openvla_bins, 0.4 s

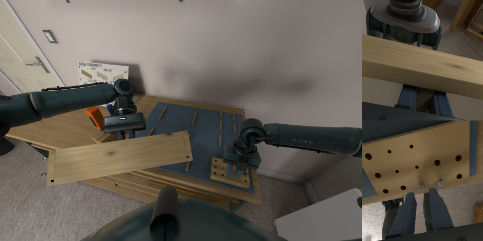R 200 207 480, -5 84 54, 97 17 -18, 20. L -154 102 358, 16 96 -23, -98 13 -13, 14. Base. Head -5 42. Camera 551, 0 -74 -67

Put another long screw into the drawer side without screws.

128 131 131 128 128 128 47 128 128 128 129 128 128 1 128 128 128 128 128
